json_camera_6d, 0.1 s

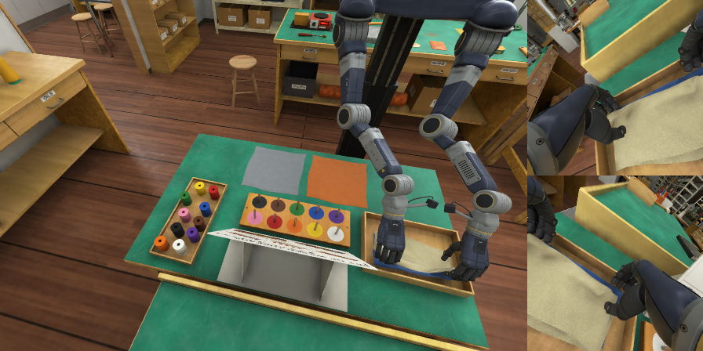R 419 255 806, 10 69 72, -22 72 -66, 37, tips 15 21 124, 21 73 125, 4 73 125, -12 74 122, -28 75 109. L 590 289 775, -13 65 75, 22 -72 66, 36, tips 15 -21 125, 21 -72 125, 4 -73 125, -13 -73 122, -28 -75 109. Base. Camera 836, 0 -64 -77
{"right": {"position": [0.419, 0.255, 0.806], "rotation": [0.970, 0.089, -0.226, -0.220, 0.717, -0.662], "gripper": 0.037, "thumb": [0.015, 0.021, 0.124], "index": [0.021, 0.073, 0.125], "middle": [0.004, 0.073, 0.125], "ring": [-0.012, 0.074, 0.122], "little": [-0.028, 0.075, 0.109]}, "left": {"position": [0.590, 0.289, 0.775], "rotation": [-0.967, -0.248, 0.053, 0.220, -0.716, 0.662], "gripper": 0.036, "thumb": [0.015, -0.021, 0.125], "index": [0.021, -0.072, 0.125], "middle": [0.004, -0.073, 0.125], "ring": [-0.013, -0.073, 0.122], "little": [-0.028, -0.075, 0.109]}, "base": [0.000, 0.000, 0.000]}

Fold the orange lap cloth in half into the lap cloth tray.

{"right": {"position": [0.419, 0.246, 0.798], "rotation": [0.970, 0.090, -0.226, -0.220, 0.718, -0.661], "gripper": 0.043, "thumb": [0.015, 0.018, 0.124], "index": [0.021, 0.076, 0.125], "middle": [0.004, 0.076, 0.125], "ring": [-0.012, 0.077, 0.122], "little": [-0.028, 0.078, 0.109]}, "left": {"position": [0.591, 0.279, 0.767], "rotation": [-0.967, -0.248, 0.053, 0.220, -0.716, 0.662], "gripper": 0.042, "thumb": [0.015, -0.018, 0.125], "index": [0.021, -0.075, 0.125], "middle": [0.004, -0.076, 0.125], "ring": [-0.013, -0.075, 0.122], "little": [-0.028, -0.078, 0.109]}, "base": [0.000, 0.000, 0.000]}
